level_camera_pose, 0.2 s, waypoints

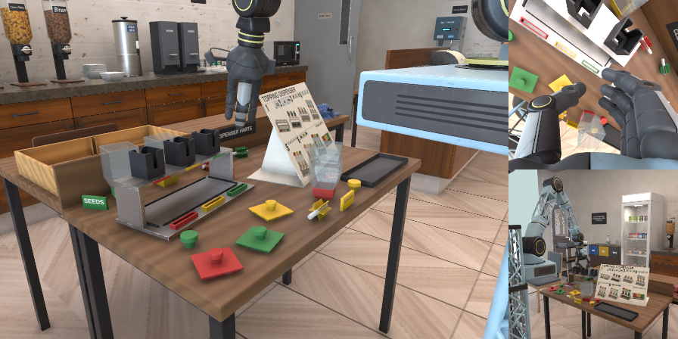R -36 176 924, -15 97 18, -1 -19 98, 24, tips 0 -25 175, 30 22 178, 0 22 178, -30 22 178. Base. Camera 409, 0 33 95, 100 1 0
R491544481485597518499481598024t500500500i500500500m500500500r500500500 B500500500

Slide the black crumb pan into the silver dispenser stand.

R503545488486598517483481597024
